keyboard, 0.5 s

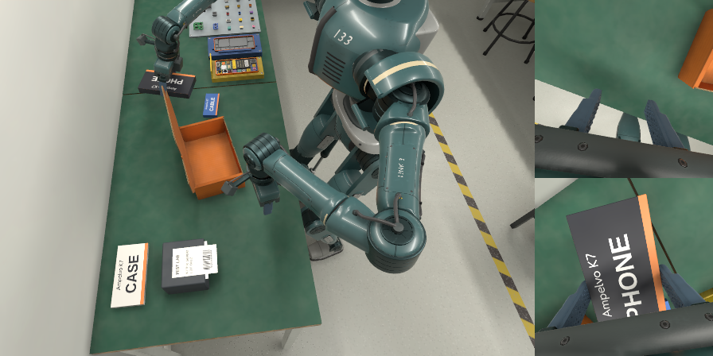R -329 833 870, -21 98 2, 16 1 99, 88. L -9 783 407, 0 100 0, -31 0 95, 60. Base. Camera 952, 0 86 51, 100 0 0

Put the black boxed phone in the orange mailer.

R> d79 s12 e19 x6
